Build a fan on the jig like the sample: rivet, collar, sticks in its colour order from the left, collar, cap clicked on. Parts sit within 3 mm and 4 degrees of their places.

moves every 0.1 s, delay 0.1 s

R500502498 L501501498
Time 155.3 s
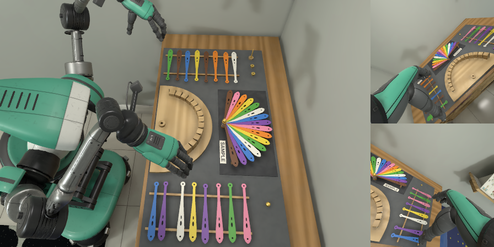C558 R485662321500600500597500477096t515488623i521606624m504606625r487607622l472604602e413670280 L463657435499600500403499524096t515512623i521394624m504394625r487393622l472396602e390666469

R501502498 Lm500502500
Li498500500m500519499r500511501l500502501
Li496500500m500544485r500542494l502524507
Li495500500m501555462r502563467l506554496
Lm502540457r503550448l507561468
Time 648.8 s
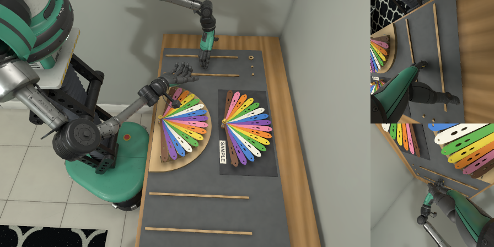C558 R501690436552452571528588539000t565596580i523580605m504584611r486579606l468569591e427655331 L533727490565575514559439554096t579465610i531357598m504349603r483361601l463375583e441649500

Lt494451478i504496495m502494495
Lt490482492i502499498r497497496l492501499
Lt493492498r499498497
Lt496495498
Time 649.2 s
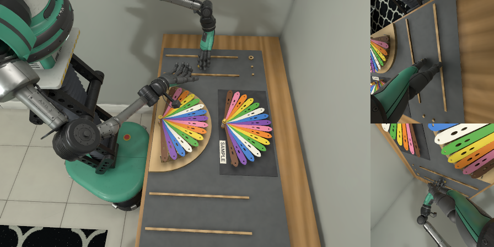C558 R501690436552452571528588539000t565596580i523580605m504584611r486579606l468569591e427655331 L533727490565575514559439554052t571416589i534354594m506343598r477353594l452376582e441649500

hold
Lt499498498
hold
hold
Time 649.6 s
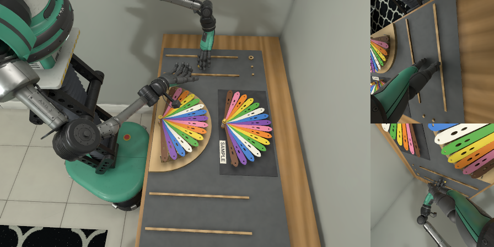C558 R501690436552452571528588539000t565596580i523580605m504584611r486579606l468569591e427655331 L533727490565575514559439553048t569412587i534354593m506343598r477352593l451376582e441649500

hold
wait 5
R500499499 L500497500
R499497496500501500500 L500494500
R499493490501502499500 L500490500
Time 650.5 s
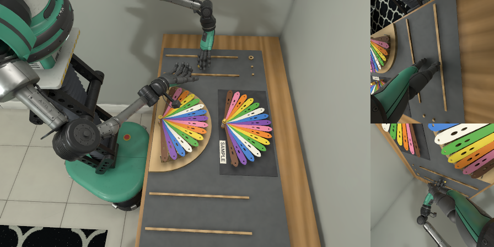C558 R501690436552452571529588538000t565596580i523580605m504584611r486579606l468569591e426655330 L533726490565575514559439554048t569412587i534354593m506343598r477352593l451376582e441649500

R498489484502503498500 L500487500
R498483476502505497500 L500483500
R497479469503506497500 L499478500500499500500
R497477465503507497500 L494468499501495498500
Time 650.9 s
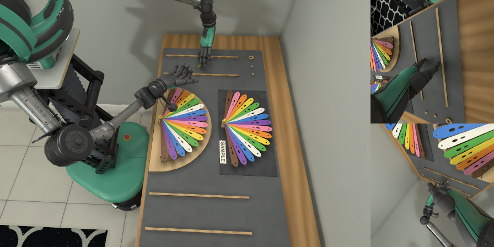C558 R500684427555449566533586539000t565596580i523580605m504584611r486579606l468569591e421653323 L533720490565575514559439554048t569412587i534354593m506343598r477352593l451376582e439648504

R497475463503507497500 L489459498501492496500
R496475463503507496500 L486456498502490495500
R496474463504507496500 L486457498502490495500
R497475464504507496500 L488460497502490496500
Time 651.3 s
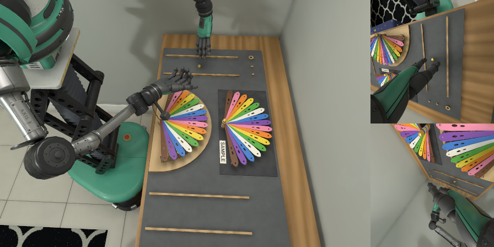C558 R499674411559444558541583539000t565596580i523580605m504584611r486579606l468569591e414648313 L529702490567570524548435559048t569412587i534354593m506343598r477352593l451376582e432648515

R498475463504507496500 L489463497502490496500
R498475463504507496500 L490466497502491496500
R497475463504507496500e486479481 L490468498502492497500
R497476465503507497500 L491470499502493497500
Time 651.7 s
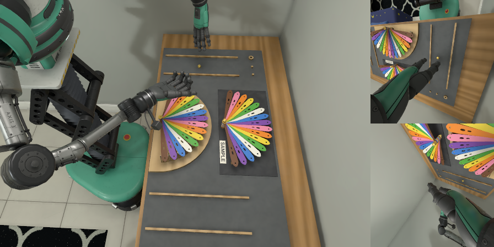C558 R498663396561438549549578538000t565596580i523580605m504584611r486579606l468569591e407640305 L524688489567566535536431562048t569412587i534354593m506343598r477352593l451376582e429646520

R497477467503507497500 L492473499501493497500
R498481473503506497500 L493476499501494498500
R498486479502504497500 L494480498501495498500
R499491488501502498500 L496485499501496498500
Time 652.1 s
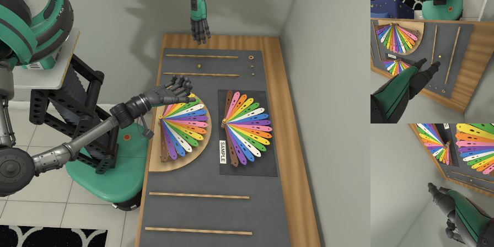C558 R497655384562434542555575537000t565596580i523580605m504584611r486579606l468569591e402634300 L521678489566563541528429564048t569412587i534354593m506343598r477352593l451376582e429644522

R500496494501501499500 L497490500
L498494500
hold
R500500500
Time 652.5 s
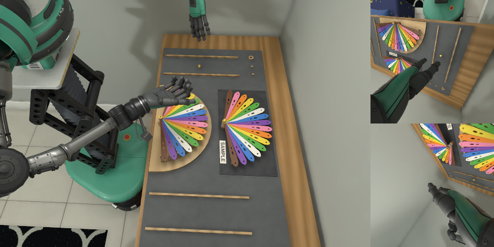C558 R497654382562433541556574537000t565596580i523580605m504584611r486579606l468569591e401633299 L520675489566562543526428564048t569412587i534354593m506343598r477352593l451376582e429644523

hold
B500499500
B501492500
B503478500
L501499498501499500500 B505464499
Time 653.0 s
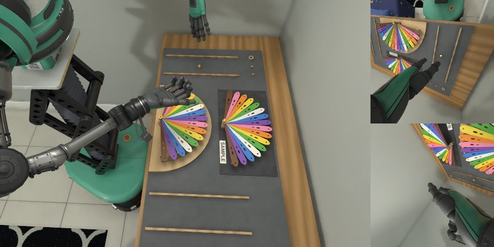C558 R497654380562433541556575536000t565596580i523580605m504584611r486579606l468569591e402633296 L520675487566562542526429565048t569412587i534354593m506343598r477352593l451376582e429644519

B507455499
L501498491501500500500 B507453498
B506458499
B504471499
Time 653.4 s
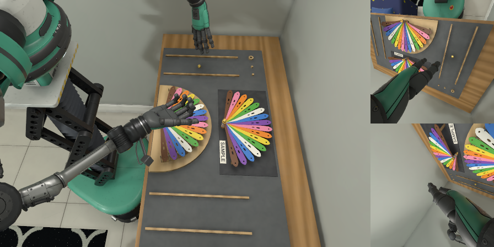C558 R500655358562433540556574537000t565596580i523580605m504584611r486579606l468569591e403633277 L523675464566562543526427564048t569412587i534354593m506343598r477352593l451376582e432644501

B502488500
hold
hold
hold
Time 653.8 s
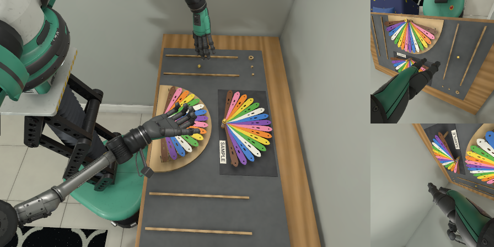C558 R500654358562433541556574536000t565596580i523580605m504584611r486579606l468569591e404633274 L523675464566562543526428564048t569412587i534354593m506343598r477352593l451376582e432644498

hold
hold
hold
hold
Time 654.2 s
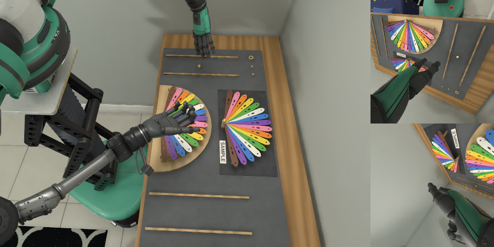C558 R500654356562433540556574537000t565596580i523580605m504584611r486579606l468569591e404633274 L524675462566562543526428564048t569412587i534354593m506343598r477352593l451376582e432644498

hold
hold
hold
R501500498
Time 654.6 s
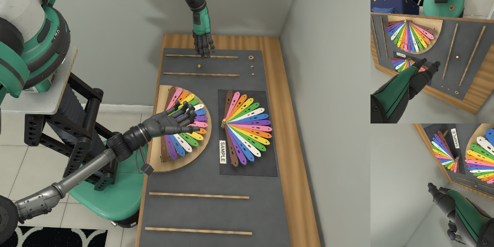C558 R500654357562433541556574536000t565596580i523580605m504584611r486579606l468569591e404633274 L524675464566562543526428564048t569412587i534354593m506343598r477352593l451376582e432644498

R502499497501501501500 L500499499500499500500
R504498495503502502500 L500497500499497499500
R507497492506503504500 L499496502498495499500
R513496486510505506500 L498494503497492499500
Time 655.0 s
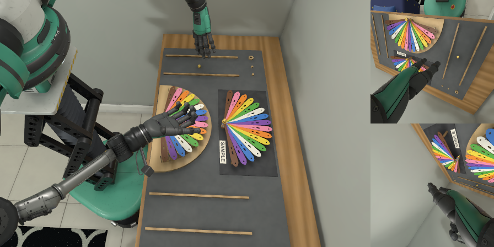C558 R502654355565433536555574538000t565596580i523580605m504584611r486579606l468569591e404633274 L523674463565562545523428566048t569412587i534354593m506343598r477352593l451376582e432644498

R518494479514508509500 L498492503496489498500
R521494472518510511500 L498489502495485497500
R523494467521512513500 L497488503494483497500
R524495464524514514500 L496487503493481497500
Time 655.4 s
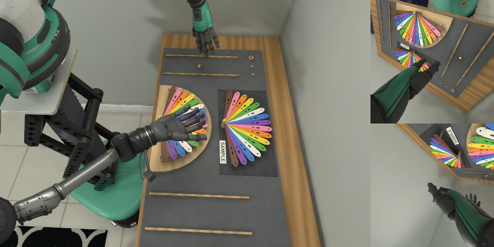C558 R511651343578438511550571549000t565596580i523580605m504584611r486579606l468569591e404632274 L522670465557563552507433574048t569412587i534354593m506343598r477352593l451376582e432644498

R523495463526515514500 L495487503492480496500
R520497463527515514500 L495487503491479496500
R517498464527515514500 L495488504491479497500
R514500466528515514500 L495489503490479497500
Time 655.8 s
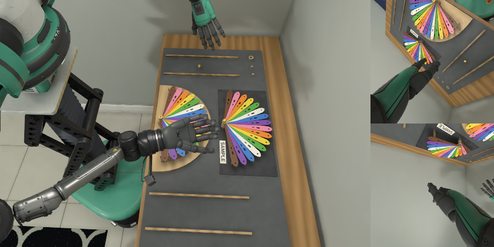C558 R519651326586457474549560564000t565596580i523580605m504584611r486579606l468569591e405630273 L520665467544568559482443580048t569412587i534354593m506343598r477352593l451376582e431645498

R511501468528515513500 L494489502490479496500
R508503470528515513500 L493490502490480496500
R505504473528515512500 L493490502490480497500
R502504476529516512500 L494491502489479497500
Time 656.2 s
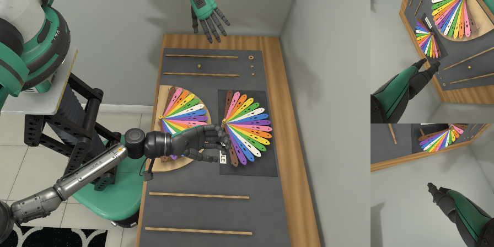C558 R523653313583489445554541573000t565596580i523580605m504584611r486579606l468569591e405628273 L517662468530574560456456578048t569412587i534354593m506343598r477352593l451376582e430646498

R499505479529516512500 L494491501488479497500
R497505483529516512500e502491498 L493492501488480497500
R495505487528515512500 L493492501488480497500
R493504491528515511500 L494492501488479497500
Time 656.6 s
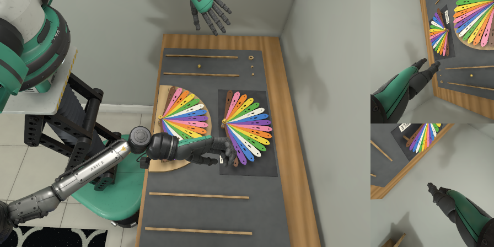C558 R522656305567527431566521573000t565596580i523580605m504584611r486579606l468569591e406625272 L514658468517583553432471568048t569412587i534354593m506343598r477352593l451376582e428648498

R491504495529515511500 L493492501487479498500
R489503499529515512500 L493493501487480498500
R488500502529515512500 L493493501487480497500
R486498507528515512500 L494493501487479498500
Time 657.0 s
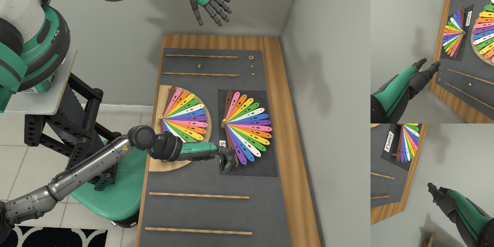C558 R517659304546564438578504562000t565596580i523580605m504584611r486579606l468569591e406623272 L511656468507591540414485549048t569412587i534354593m506343598r477352593l451376582e426651496

R485497510528514512500 L494493501486479498500
R484494514528513513500 L494494500486480498500
R483492516528513513500 L493494500486480498500e496512491
R483489518527512513500 L494494501486481498500
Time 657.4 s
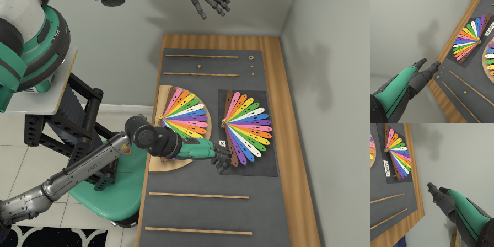C558 R509657311523590463588497547000t565596580i523580605m504584611r486579606l468569591e406621271 L508654467500598522403495524048t569412587i534354593m506343598r477352593l451376582e425655494

R483488519525511512500 L495494501487482498500
R485487518521509511500 L496495501489484499500
R488488516517507509500 L496496500490487499500
R491490512513505507500 L497497500493491499500
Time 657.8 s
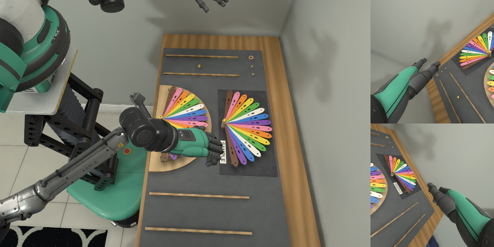C558 R502653319505599491594498534000t565596580i523580605m504584611r486579606l468569591e406620271 L506652467500600505400499501048t569412587i534354593m506343598r477352593l451376582e424658490

R494493508509503505500 L498498500495494499500
R496496505505501503500 L499498500498496500500
L500499500499498500500
R500499501501500501500 L500499500
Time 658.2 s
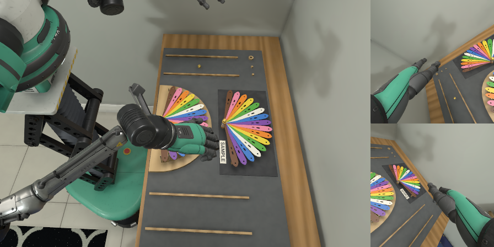C558 R500651322500600499595500531000t565596580i523580605m504584611r486579606l468569591e406619271 L505651467500600500400500495048t569412587i534354593m506343598r477352593l451376582e424659490

hold
hold
hold
R499501500 L500501500
R499505500e499503499 L500504500e500504500
